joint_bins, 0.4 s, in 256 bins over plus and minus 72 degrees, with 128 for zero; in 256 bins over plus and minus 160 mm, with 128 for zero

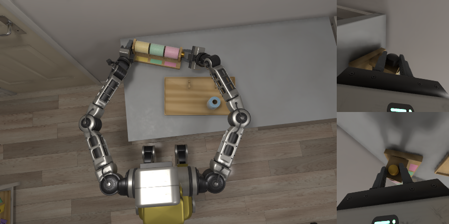R joints 95 30 -94 55 -64 47 109, 694 -137 871, 52 54 -67, -85 20 -50, 35. L joints 82 27 -81 60 43 -30 -48, 763 159 869, 90 -21 -37, 36 -9 93, 33. Torso joints 226. Base. Camera 210 -36 1905, 16 0 -99, -3 -100 -1

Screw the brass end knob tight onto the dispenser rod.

135 140 105 160 89 80 153 82 142 107 129 88 179 94 77 0 127 128 128 128
